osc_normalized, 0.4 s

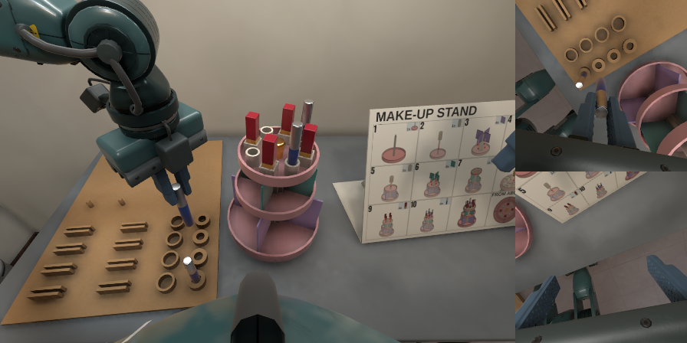R 302 -351 320, -1 -1 -100, -16 -99 1, 110. L 336 122 232, 1 0 -100, 77 -64 0, 15. Base. Camera 111 0 498, 71 0 -70, 0 -100 0

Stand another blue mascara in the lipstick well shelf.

[0.000, 0.000, 0.000, 0.000, 0.000, 0.000, -1.00, 0.169, -0.162, 0.450, 0.000, 0.001, 0.016, 1.00, 0.000, 0.000, 0.000]
